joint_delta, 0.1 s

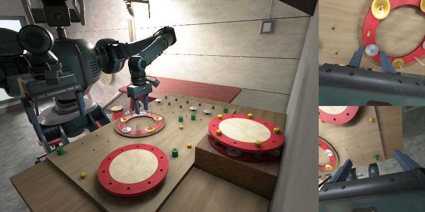R joints 121 52 -105 119 -69 90 -115, 375 -198 164, 0 0 -100, 0 -100 0, 110. L joints 112 44 -116 132 -85 72 -97, 327 150 48, 0 0 -100, 0 -100 0, 44. Torso joints 270. Base. Camera 869 -348 376, -60 69 -40, 77 64 -5

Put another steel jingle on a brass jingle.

L527514524501542527483500 B500500500
